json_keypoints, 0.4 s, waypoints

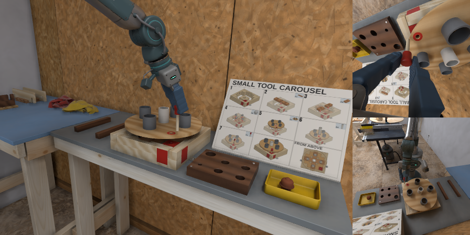R 674 -173 1013, 45 -13 -88, 46 88 10, 23. Camera 102 -562 1182, 79 55 -28, 58 -82 4
{"arm": {"points": [619.8, -156.9, 1119.2, 663.7, -191.8, 1010.9, 683.5, -153.9, 1015.3]}}

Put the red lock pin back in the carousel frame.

{"arm": {"points": [621.6, -130.7, 1119.5, 671.5, -152.9, 1012.2, 680.2, -134.7, 1014.4]}}
